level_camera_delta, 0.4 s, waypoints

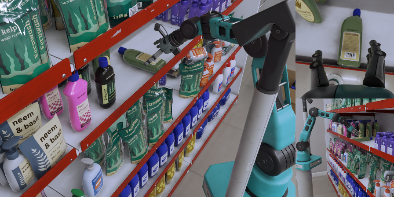R 24 704 1128, -62 71 34, 40 -8 91, 106, tips 0 -64 122, 19 62 123, 0 62 123, -19 62 123. Camera 1188, 0 64 77, 100 0 0

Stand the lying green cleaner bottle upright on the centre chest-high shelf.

R497513527495512508500t500500500i500500500m500500500r500500500
